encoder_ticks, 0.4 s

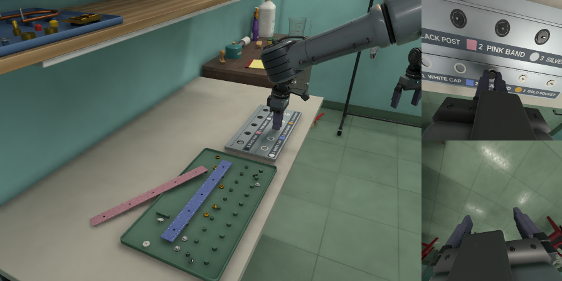R joints 17 1 3 84 -1 -101 -2, 527 -268 46, 0 0 -100, 0 -100 0, 94. L joints 49 46 -62 78 -80 -26 162, 490 341 38, 0 0 -100, 77 -64 0, 15. Torso joints 480. Base. Camera -502 835 627, 83 -19 -52, -23 -97 -1
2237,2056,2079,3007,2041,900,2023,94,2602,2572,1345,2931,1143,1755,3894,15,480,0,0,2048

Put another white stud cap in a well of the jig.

2236,2056,2078,3007,2041,900,2023,94,2596,2564,1342,2917,1155,1750,3890,25,480,0,0,2048
